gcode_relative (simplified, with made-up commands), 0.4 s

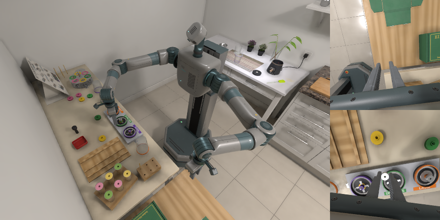R 707 -127 92, 0 0 -100, -33 -95 0, 23. L 581 523 176, 0 -1 -100, 100 0 0, 27. Base. Camera 938 711 1048, -44 -53 -72, -77 64 0

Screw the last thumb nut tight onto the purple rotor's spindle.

T1 G91 G1 X-27.2 Y60.0 Z1.5 A-0.1 B0.0 C38.0 S0.0
